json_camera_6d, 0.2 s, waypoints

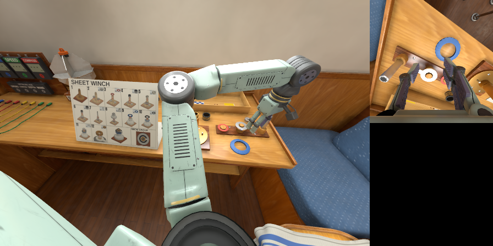R 320 11 545, -6 66 75, -91 27 -30, 56. Base. Camera 1339, 0 -74 -67
{"arm": {"position": [0.320, 0.011, 0.545], "rotation": [0.401, 0.700, -0.591, -0.915, 0.267, -0.304], "gripper": 0.056}, "base": [0.000, 0.000, 0.000]}

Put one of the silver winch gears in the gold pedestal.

{"arm": {"position": [0.332, -0.011, 0.578], "rotation": [0.544, 0.669, -0.507, -0.835, 0.371, -0.406], "gripper": 0.056}, "base": [0.000, 0.000, 0.000]}
